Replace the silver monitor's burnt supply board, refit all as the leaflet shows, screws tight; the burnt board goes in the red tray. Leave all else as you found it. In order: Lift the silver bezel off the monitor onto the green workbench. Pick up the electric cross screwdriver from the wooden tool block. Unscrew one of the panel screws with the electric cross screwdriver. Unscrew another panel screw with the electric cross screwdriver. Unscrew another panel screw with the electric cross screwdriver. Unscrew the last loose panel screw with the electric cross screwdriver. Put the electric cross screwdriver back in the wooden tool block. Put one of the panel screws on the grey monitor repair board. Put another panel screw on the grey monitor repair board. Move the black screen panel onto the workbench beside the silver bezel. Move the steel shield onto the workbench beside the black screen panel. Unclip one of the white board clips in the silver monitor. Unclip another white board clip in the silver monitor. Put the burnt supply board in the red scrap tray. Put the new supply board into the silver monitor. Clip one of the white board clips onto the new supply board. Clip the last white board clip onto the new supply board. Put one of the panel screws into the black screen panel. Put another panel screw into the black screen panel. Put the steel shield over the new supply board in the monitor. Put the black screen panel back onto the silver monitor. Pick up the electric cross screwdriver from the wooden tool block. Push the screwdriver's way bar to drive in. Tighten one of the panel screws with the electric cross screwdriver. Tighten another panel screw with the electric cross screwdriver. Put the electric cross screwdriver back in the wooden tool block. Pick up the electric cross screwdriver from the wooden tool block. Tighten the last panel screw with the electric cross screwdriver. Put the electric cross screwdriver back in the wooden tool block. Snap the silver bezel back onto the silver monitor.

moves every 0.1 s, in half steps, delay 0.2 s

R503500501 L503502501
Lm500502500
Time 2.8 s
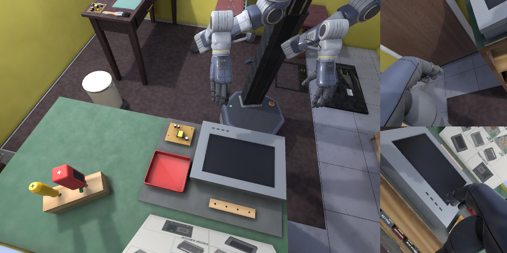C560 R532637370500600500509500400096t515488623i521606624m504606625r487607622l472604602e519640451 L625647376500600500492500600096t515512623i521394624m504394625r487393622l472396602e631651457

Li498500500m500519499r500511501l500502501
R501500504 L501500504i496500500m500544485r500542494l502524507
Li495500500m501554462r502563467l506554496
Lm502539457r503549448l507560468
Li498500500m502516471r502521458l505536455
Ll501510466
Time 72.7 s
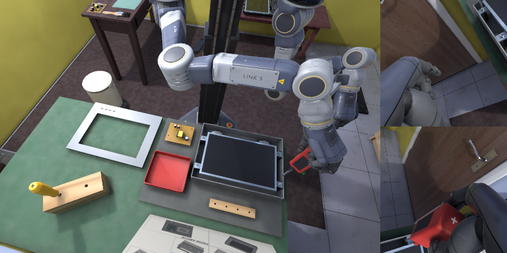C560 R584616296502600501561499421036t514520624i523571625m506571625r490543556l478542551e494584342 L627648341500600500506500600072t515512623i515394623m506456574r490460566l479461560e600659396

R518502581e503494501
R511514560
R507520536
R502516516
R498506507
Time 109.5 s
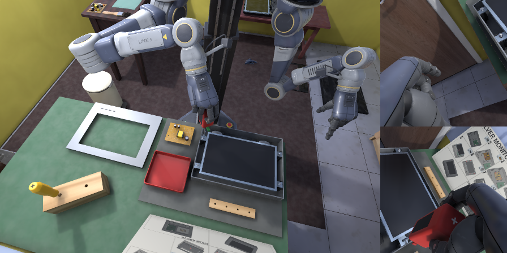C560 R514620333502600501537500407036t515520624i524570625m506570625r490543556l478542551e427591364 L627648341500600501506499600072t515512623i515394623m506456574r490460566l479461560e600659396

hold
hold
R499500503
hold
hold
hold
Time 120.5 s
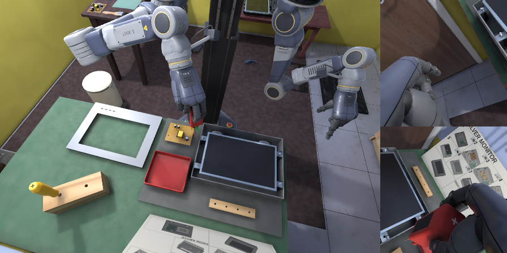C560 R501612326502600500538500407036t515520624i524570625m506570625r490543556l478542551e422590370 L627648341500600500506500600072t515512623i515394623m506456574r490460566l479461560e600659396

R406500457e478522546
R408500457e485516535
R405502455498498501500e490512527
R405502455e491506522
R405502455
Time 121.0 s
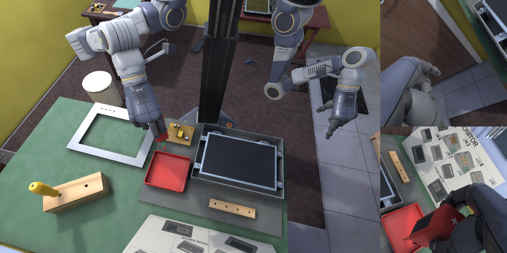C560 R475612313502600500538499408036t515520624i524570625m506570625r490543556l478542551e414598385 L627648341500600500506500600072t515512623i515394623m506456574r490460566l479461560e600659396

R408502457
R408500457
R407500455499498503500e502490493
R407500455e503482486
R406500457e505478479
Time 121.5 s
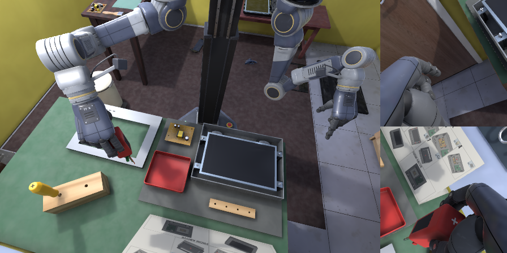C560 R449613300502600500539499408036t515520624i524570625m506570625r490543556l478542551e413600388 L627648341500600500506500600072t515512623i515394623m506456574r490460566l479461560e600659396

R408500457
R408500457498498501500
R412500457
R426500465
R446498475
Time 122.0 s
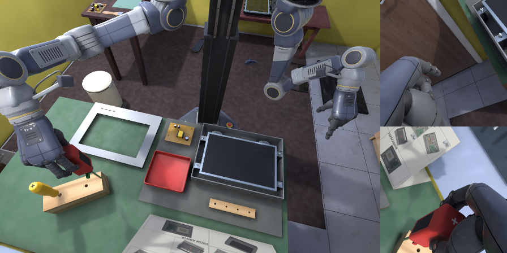C560 R422614287502600499541499409036t514520624i524570625m506570625r490543556l478542551e415595381 L627648341500600500506500600072t515512623i515394623m506456574r490460566l479461560e600659396

R474498488
hold
R503496503
hold
hold
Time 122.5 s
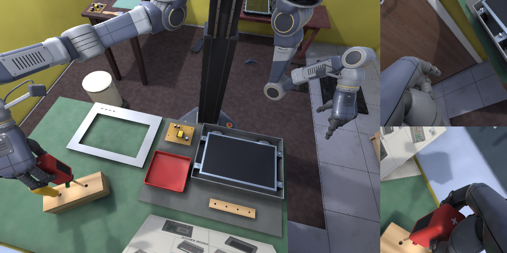C560 R412614281501600499541499409036t515520624i524570625m506570625r490543556l478542551e419590374 L627648341500600500506500600072t515512623i515394623m506456574r490460566l479461560e600659396

hold
hold
hold
hold
hold
hold
hold
hold
hold
hold
hold
Rt505541485
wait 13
R503510508501504502500
R501524510501506502500
R501532508501504502500e495516515
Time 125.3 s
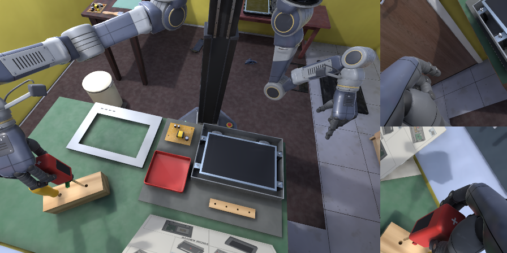C560 R412614281501600499541499409036t515520624i524570625m506570625r490543556l478542551e419590374 L627648341500600500506500600072t515512623i515394623m506456574r490460566l479461560e600659396

R502538506e497516510
R503552503e500526506
R503564503e502534506
R503554501e504528505
R501536502e504518501
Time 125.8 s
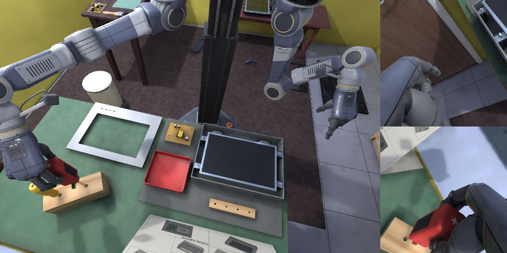C560 R412624283500600500538500408036t515520624i524570625m506570625r490543556l478542551e418596377 L627648341500600500506500600072t515512623i515394623m506456574r490460566l479461560e600659396

R501516504e503508501
hold
R503498503
hold
hold
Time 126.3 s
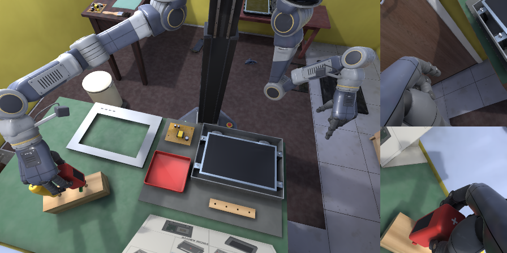C560 R412634283500600500538500408036t515520624i524570625m506570625r490543556l478542551e418601378 L627648341500600500506500600072t515512623i515394623m506456574r490460566l479461560e600659396

hold
R505496502
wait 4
R503500501t504535488i497484495m500483493
Rt501515497i499493499m500493498
Rt500499500i501500500m499500500
Rt500498500i501502500m499502500
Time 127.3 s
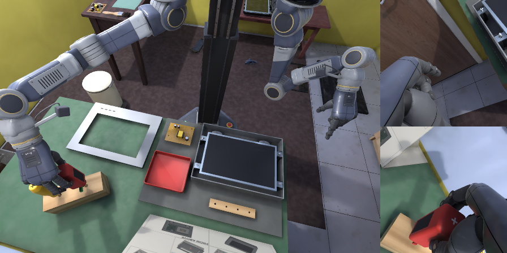C560 R412634282500600500538500408036t515520624i524570625m506570625r490543556l478542551e418601378 L627648341500600500506500600072t515512623i515394623m506456574r490460566l479461560e600659396

Rt500498500i500503500m500503500
Rt500497500i500504500m500504500
Rt500492500i500510500m500509500r500498504l501498502
Rt500492500i500510500m500510500r500499503l500499502
Rr500498507l500499504
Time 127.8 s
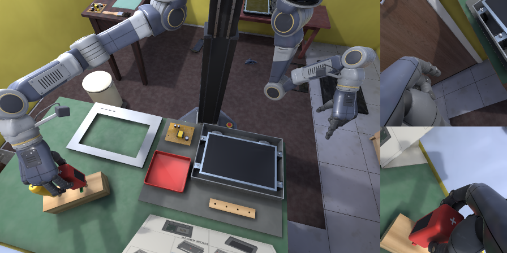C560 R413633282500600499538500408043t515516624i524574625m506574625r490543556l478542551e418601378 L627648341500600500506500600072t515512623i515394623m506456574r490460566l479461560e600659396

Rt500499500i499503500r500500504l500499503
Rr500500504l501498504
Rr500500502l501499503
Rm501501500r500500502l501499504
Rl500500502
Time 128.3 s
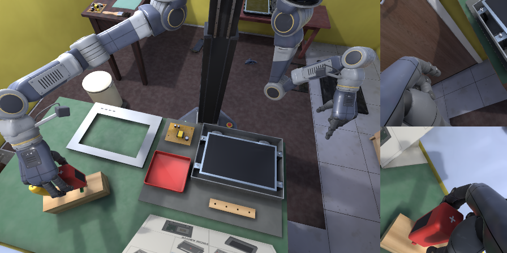C560 R413633282500600500538500408060t515509624i524584625m506584625r490541563l478540556e418601378 L627648341500600500506500600072t515512623i515394623m506456574r490460566l479461560e600659396

Rr500499501
Rr500499501l500500501
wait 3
R501486504
R501466504
R503448503
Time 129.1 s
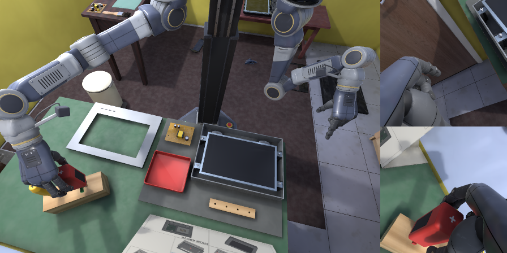C560 R413633282500600500538500408060t515509624i523584625m507585625r490540566l479539560e418601378 L627648341500600500506500600072t515512623i515394623m506456574r490460566l479461560e600659396

R503440501
R501448502
R501460502
R501476502
hold
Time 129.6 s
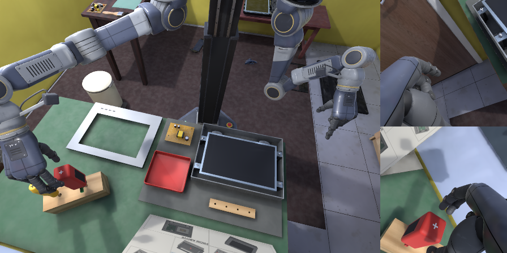C560 R413621282500600500538500408060t515509624i523584625m507585625r490540566l479539560e418595376 L627648341500600500506500600072t515512623i515394623m506456574r490460566l479461560e600659396

hold
hold
hold
R503500503
hold
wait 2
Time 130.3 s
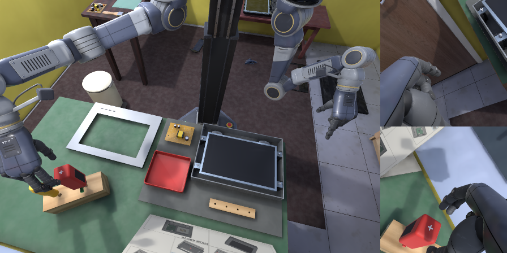C560 R413618282500600500538500408060t515509624i523584625m507585625r490540566l479539560e418593376 L627648341500600500506500600072t515512623i515394623m506456574r490460566l479461560e600659396

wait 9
Rt500497501i499505501m499492498
Rt500490501i496512501m498474486
Rt500483499i494517499m499465468
Rt501483498i494515497m501471457
Ri496508498m502486466
Rm501496483
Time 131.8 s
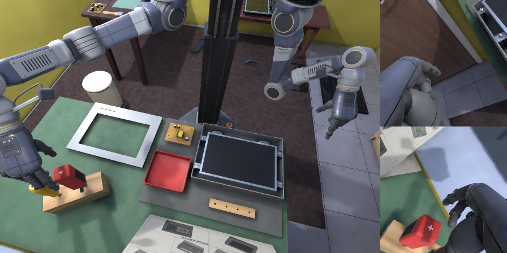C560 R413618282500600500538500408065t515496625i519600625m505551600r490540566l479539560e418593376 L627648341500600500506500600072t515512623i515394623m506456574r490460566l479461560e600659396

Rm500499494
hold
hold
hold
R521508512500506500500t499504501i499496501e492510518 L495504498500502500500t500496501i500510502
R542516523500512500500t499512501i499489501e482522538 L487506494500504500500t500488502i500518499
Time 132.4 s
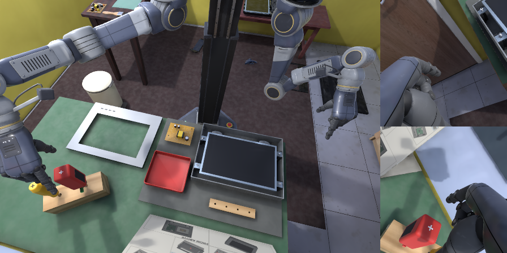C560 R413618282500600500538500408071t515488623i516605624m506543574r490540566l479539560e418593376 L627648341500600500506500600072t515512623i515394623m506456574r490460566l479461560e600659396

R558524532500518500500t500513501i500488501e480530545 L482508492500506500500t500488501i500516496
R570528536500520500500t500511499i500487495 L480508490500506500500t500489498i500513487
R575530537500520500500t500510493i500488488 L476510485500506500500t500490493i501512485
R577530536499522498500t501512485i501488483 L472510482498508501500t500489487i501510489
R577530538499522498500t501510484i501490488 L470510481498510501500t500489485i501510495
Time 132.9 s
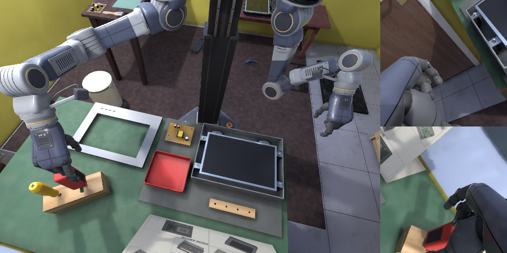C560 R426623289499600500525500403047t515503624i515587622m506543574r490540566l479539560e414600385 L622649338500600501510499599045t515497623i515418615m506456574r490460566l479461560e599659396

R576528539500520500500t501511489i501490494e497516520 L468510482500510500500t501488489i501510499
R576528539502520499500t501512495i501490499e500512511 L469512484500508500500t501488494i500505500
R575530537502522499500t501510499i502489500e503512501 L468512482500508500500t501490498i500505500
R575530537500522500500t501509500i501495500e505514496 L470510481498510501500t501493500i500501500
R576530539500522500500i500496500e509514488 L470510481498510501500t500499499i501506498m500500499r500500498l500499499
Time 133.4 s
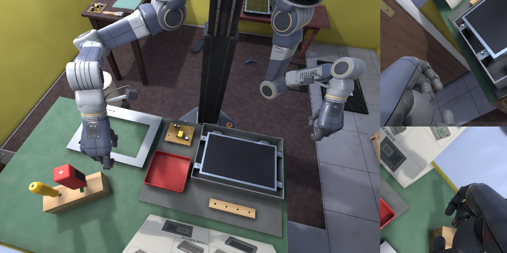C560 R447631300499600499504499400019t517522606i517569608m506543574r490540566l479539560e413607392 L614652333500600501519499598019t516478607i517432608m506456574r490460566l479461560e596660397

R577530538501522497500t500504500i500498500e513514478 L468510482500510500500t500502500i500502500m500500501r500500499l500499500
R575530537502522499500t499496499i500496499l500500499e516512469 L469510484500510500500t500499500m500500501
R575530537500522500500t500504497i502490496m500500498r500500498l500501498e521512463 L468510482498508501500t501497500r500500501l500500501
R576530539500522500500t500501500i500499500m500501500r500500501l501500500 L470510481498508501500i500502499
R576530539502520499500t501507498i501495498m500501499r500500499l501500499 L468510482500510500500t501492497i502509496m500500498r500500498l500500498
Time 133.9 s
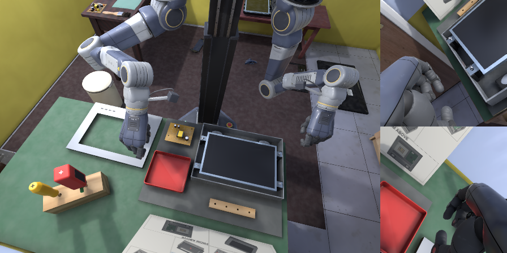C560 R467639310499600499483499401010t517528606i518562607m506543574r490540566l479539559e416611389 L605654327500600500528500596013t517474607i518435608m506457575r490460566l479460559e595660397

R575530537502520499500t500500501i499505502m500500501r500500501l500500501 L468510482500510500500t500498500i500499500m500500499r500499500l500501500
R575530537500522500500t500499501m500500501 L468510482498510501500t500500501i500497502r500500501
R575530537500522500500e554516438 L470510481498508501500i499495502m500500501r500500501l500500501
R576530539502522499500e562516437 L471510483501508502500
R574530539500522500500e572518440 L471512483500508500500
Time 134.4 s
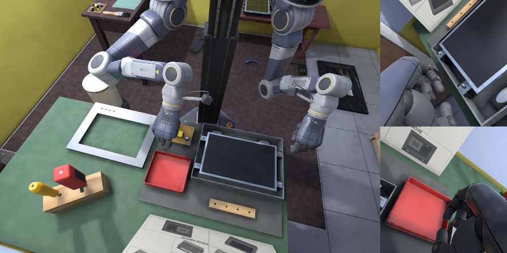C560 R488647320500600499464499407006t517532606i518562607m506544574r490540566l479539559e426617376 L596656321500600500537500593008t518470606i518436608m506457574r490460566l478461560e595660396

R573530538500522500500e571498436 L474518486500508500500
R573532538502520499500e569474433 L480522490498506501500l501500500
R565538534502518499500e571474443 L488526496
R553544528500516500500e561482457 L496524501
R529546517500510500500e537482474 L499520503
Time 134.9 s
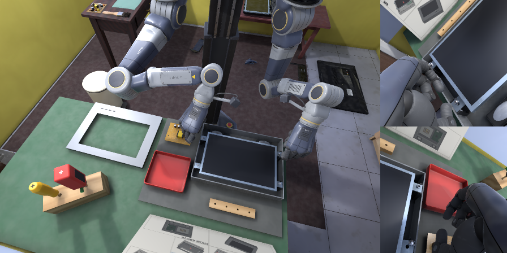C560 R508655330500600500446500416007t517531606i518563608m506544574r490540566l479539560e444618359 L589661317500600500542500591009t518470607i518435608m506457574r490460566l479461560e594660396

R509540507e510480488 L501516502500500500500
R501524502e498486494
R498508501
hold
hold
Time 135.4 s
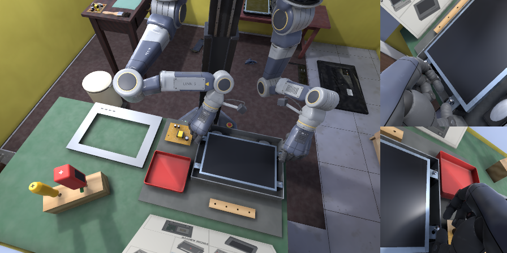C560 R514665333500600500441500420007t517531606i518563608m506544574r490540566l479539560e453614352 L589665317500600500543500590009t518470607i518435608m506457574r490460566l479461560e593661399

R501502502
hold
hold
R498504501
hold
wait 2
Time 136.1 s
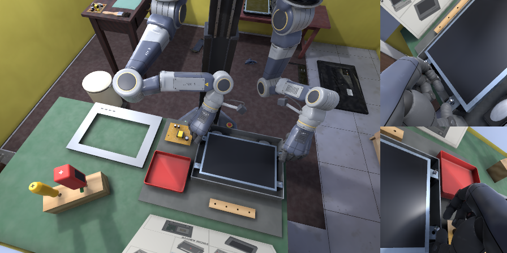C560 R514665333500600500441500419007t517531606i518563608m506544574r490540566l479539560e452614352 L589665317500600500543500591009t518470607i518435608m506457574r490460566l479461560e593661399

R499504503498498501500e501488496 L498504501504498499500
R499506504497496503500e504484492 L498508501509494497500
R501508504495494504500e505482490 L500510500511494496500
R501508504494494502500e506482492 L501510502511494496500
R501506504494494502500e504486494 L499508503509494495500
R501506504495496504500 L499508503509494495500
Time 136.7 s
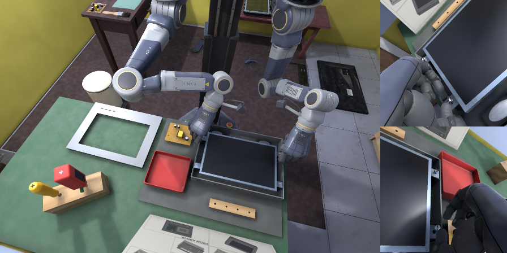C560 R514666333498600498443497418007t517531606i518563608m506544574r490540566l479539560e453611351 L589666317502600506540494592009t518470607i518435608m506457574r490460566l479461560e593660397

R499510504497496503500 L499510503511494496500
R499514503 L498510501509494497500
R499512503 L498514501506496498500
R501510502 L501516502
L499512503
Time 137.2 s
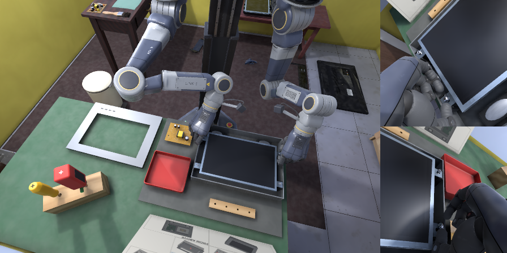C560 R514668333496600494447493416007t517531606i518563608m506544574r490540566l479539560e454610350 L589668317505599515534484593009t518470607i518435608m506457574r490460566l479461560e594659394

hold
hold
hold
Rt501500500
hold
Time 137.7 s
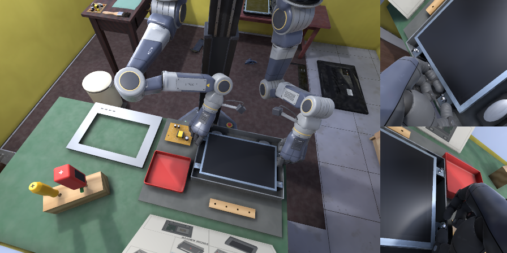C560 R514669333496600494447493416007t517531606i518563608m506544574r490540566l479539560e454611350 L589670317505599516533483593009t518470607i518435608m506457574r490460566l479461560e594660395

hold
Li500501500
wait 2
R499502503498498501500
R499502503498494501500 L499500503500498500500
R501502502500492500500
R500502500500492500500 L501502502501498497500
R498502501498492501500
R499502503498494501500t500499500
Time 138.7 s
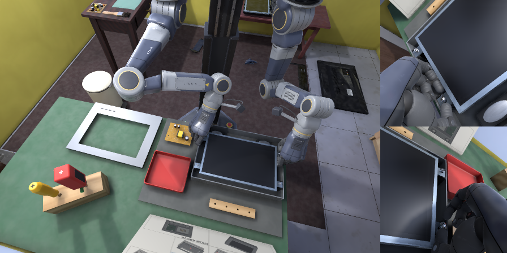C560 R514669333497600494450493414007t518531606i518563608m506544574r490540566l479539560e453610350 L589670317505599516532483593009t518470607i518436608m506457574r490460566l479461560e594660395

R499502503500496500500 L501500502
hold
Rt500501500
hold
Rt499504500i500496500 Lt500496500i501504500
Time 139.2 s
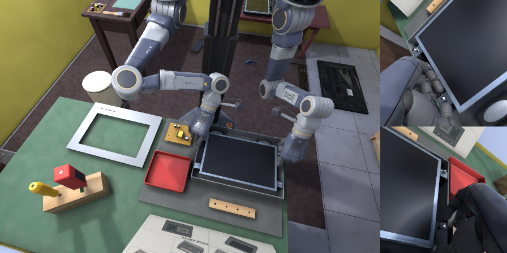C560 R514669333497600494454493411008t518531606i518563608m506544574r490540566l479539560e452609351 L589670317506598517531482593009t518470607i518436608m506457574r490460566l479461560e594660394

Rt499505500i500495500 L501502502t500495500i501505500
Ri501495500 L501504502i501505500
Ri501495500 Li500505500
Ri500495500 L499502503500498500500t500499500i500503500
R501502502t500501500i500495500 Lt500498500i500500499
Rt501499499i500499499 Lt500501499i500502499
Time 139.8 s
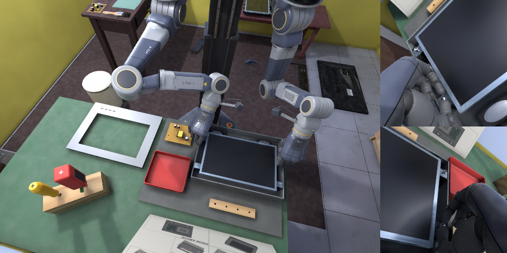C560 R514669333497600494454493411000t517536606i519556608m506544574r490540566l479539560e452609351 L589670317506598517531482593002t518466607i518441608m506457574r490460566l479461560e594660394

Rt501501498i501498498m500500498r500500498l500500498 Lt500499498i500504498m500500498r500500498l500500498
Rm500500497r500500497 Lt500500499m500500497r500500497
Rt500503499i500497499m500500497r500500497l501500497 Lm500500497r500500497l500500497
Rm500500497r500500497 Lm500500497r500500497
Rm500500497r500500497l501501498 Lm500500497r500499498l500499498
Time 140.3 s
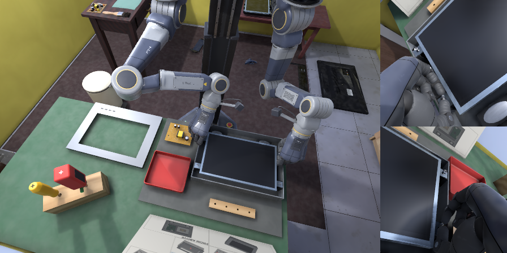C560 R514669333497600494454493411000t518535605i519555607m506544572r490540564l478539558e452609351 L589670317506598517531482593001t518465606i518442608m506457572r490460564l479461558e594660395

Rm500500497l500501498 Lr500499498l500499498
Rm500500497r500501498 Lt500498499m500500498r500499498
Li500504498l500500498
Li501504499m500499498r500499498
hold
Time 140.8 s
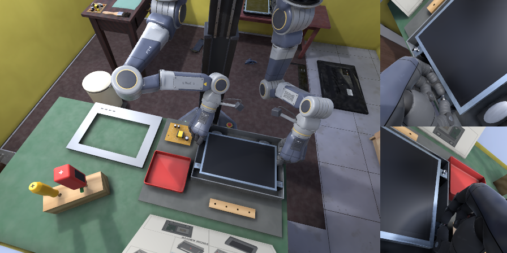C560 R514669333497600494454493411000t517535606i519554608m506544567r490541560l479540555e452609351 L589670317506598517531482593001t518465605i518442608m507456568r490459560l478460555e594660394

hold
R501500502 L501498504
R501496502 L501496504
R501492502 L501494504
R499492503 L501492504i500505497
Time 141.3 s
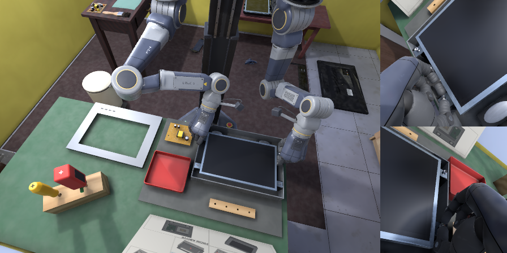C560 R514669333497600494454493411000t517535606i519554608m507544566r490541560l479540554e452609351 L589670317506598517531482593001t518465605i519442609m507455566r490458559l478460553e594660394

R499496503
Li500502499
L498500501t500498500i500501500
Lt500497502i500503502m500501508r500502507l501501506
Lt500497501
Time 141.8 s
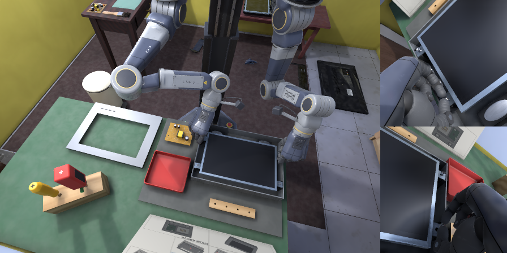C560 R514668333497600494454493411000t517535606i519554608m507544566r490541560l479540554e452609350 L589669317506598517531482593000t518464605i519446606m507456566r490458559l478460553e594659394

Lt500496501
Lt500498498i500501498m500500501
Lt501498497i501502497m500500497r500499498l500500498
Li501503497r500500497
L501498502t500496499i501504499m500500497r500500497l500500497
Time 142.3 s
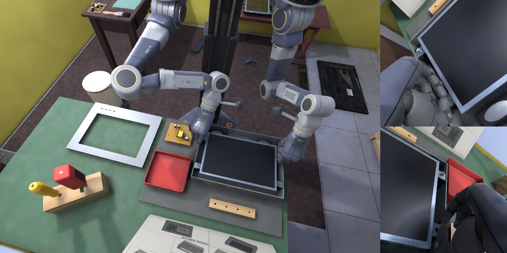C560 R514668333497600493454493411000t517535606i519554608m507544566r490541560l479540554e452609350 L589669317506598517531482593000t518462606i519447608m507457574r490460566l479461559e594659394

L501496502m500500497r500500497
L499494503m500500497r500500497l501499498
L499496503
Li500504497m500499498r500499498l500499498
hold
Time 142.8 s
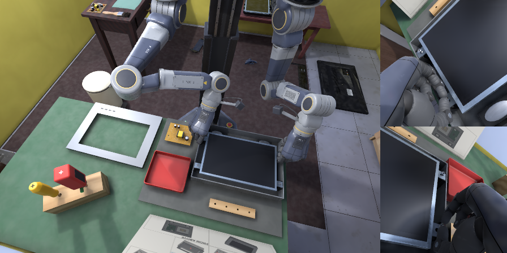C560 R514668333497600494454493411000t517535606i519554608m507544566r490541560l479540554e452609350 L589668317506598517531482593000t517462607i520448609m507457568r490460561l479460555e594659393

hold
R501486496499498498500 L494486496500496500500
R502472487498496494500 L488472485500490500500
R502478465497494486500 L479480471502482499500
R508492444496490478500e455484518 L469494462504476501500
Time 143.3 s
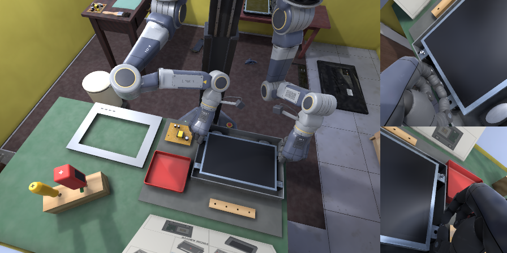C560 R514665332498600493455493411000t517535606i519554608m507544566r490541560l479540554e451608350 L588665316505598517528482594000t517462607i519448608m507456567r491459559l479460554e595659392

R510500433495486474500e453486523 L465500455504472499500
R508500429495484474500e453492528 L465500455502470499500
R508498429494486472500e460502529 L467500456502472499500
R511498430494486472500e467506527 L470500453502472499500
R511500430494484472500e476504521 L475500447503472501500
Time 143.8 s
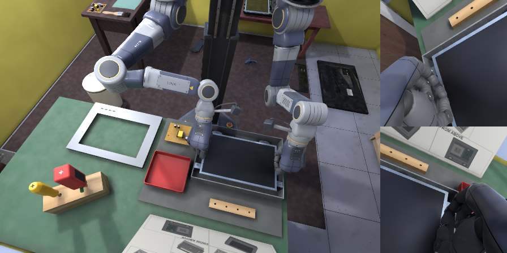C560 R517663315519598491464498407000t517535606i519554608m507544566r490541560l479540554e441605355 L580663305501598521505479598000t517462607i519448608m507456567r491459559l479460554e595655380

R510502428494484472500e480510520 L480502444503472501500
R510502428494486472500e486512515 L487502439502470499500
R510500428494486472500t500503499i501496498l500500499e494510508 L490502436501470502500
R511500430492486473500e502502499 L491502433501472502500
R511502430492486473500 L493504434503472501500
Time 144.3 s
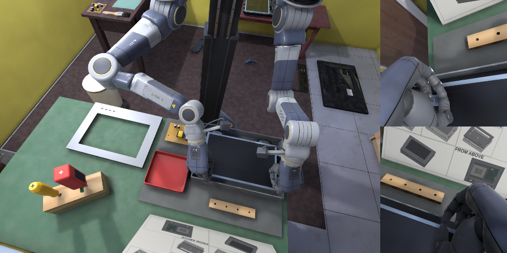C560 R521663295544589492478502402000t517535606i519554608m507544566r490541560l479540554e435607361 L574663289495597524478475594000t517462607i519448608m507456567r491459559l479460554e592648367

R511504430494486472500 L495502432502472499500
R512506434494486472500 L493506434500472500500
R509518448496490476500 L494518449500478500500
R506530464495494481500e524520489 L498532465500484500500
R504538475496494482500e524564508 L499538473500488500500
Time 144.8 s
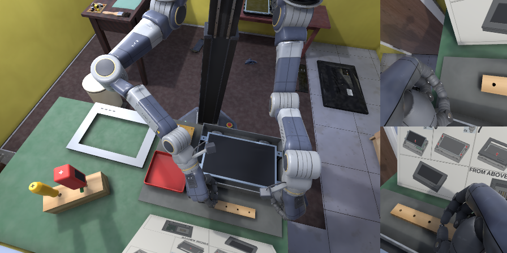C560 R525663276566575496492501400000t517535606i519554608m506544566r490541559l478540554e437606358 L571665270487596524454473585000t517462607i519448608m507456567r491459559l479460554e587636353

R502544489497496486500 L499542485
R501544497499498490500 L499544496498498501500
R503528501 L501532502
R501510504
hold
